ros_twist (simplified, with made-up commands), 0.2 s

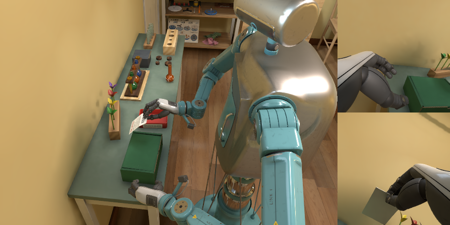R 441 -49 221, 82 26 -51, 53 0 85, 0, tips 15 40 123, 21 50 125, 4 52 125. L 387 240 174, 20 -80 -57, -98 -21 -6, 56, tips 15 -11 125, 21 -82 125, 4 -82 125. Base. Camera 245 736 962, 10 -74 -67, -99 -13 0

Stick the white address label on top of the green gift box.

right_twist: {linear: {x: 0.000, y: 0.000, z: 0.000}, angular: {x: 0.00, y: 0.00, z: 0.00}}
right_gripper: {position: 0.000}
right_thumb: {thumb_x: 0.000, thumb_y: 0.000, thumb_z: 0.000}
right_index: {index_x: 0.000, index_y: 0.000, index_z: 0.000}
right_middle: {middle_x: 0.000, middle_y: 0.000, middle_z: 0.000}
left_twist: {linear: {x: 0.000, y: 0.000, z: 0.000}, angular: {x: 0.00, y: 0.00, z: 0.00}}
left_gripper: {position: 0.056}
left_thumb: {thumb_x: 0.000, thumb_y: 0.000, thumb_z: 0.000}
left_index: {index_x: 0.000, index_y: 0.000, index_z: 0.000}
left_middle: {middle_x: 0.000, middle_y: 0.000, middle_z: 0.000}
cmd_vel: {linear: {x: 0.000, y: 0.091}, angular: {z: -0.07}}
